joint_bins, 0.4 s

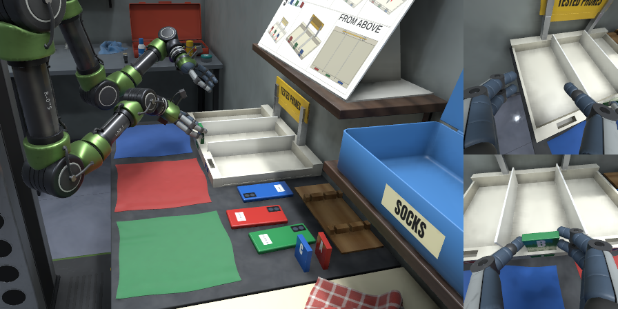R joints -52 -6 113 -9 -45 122, 469 111 73, 81 -2 -58, 0 -100 3, 50, tips 0 -34 145, 12 34 147, -12 34 147. L joints 36 9 110 72 -115 50, 548 332 145, 71 -31 -63, -36 -93 4, 75, tips 0 47 146, 12 -46 147, -12 -46 147. Torso joints 536. Base. Camera 274 -1083 625, 22 85 -47, 97 -23 3

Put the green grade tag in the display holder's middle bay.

128 127 124 127 133 129 72 128 128 128 128 128 128 128 128 128 128 128 128 128 128 128 154 128 128 128 128 128 128 128 128 128 128 128 128 128
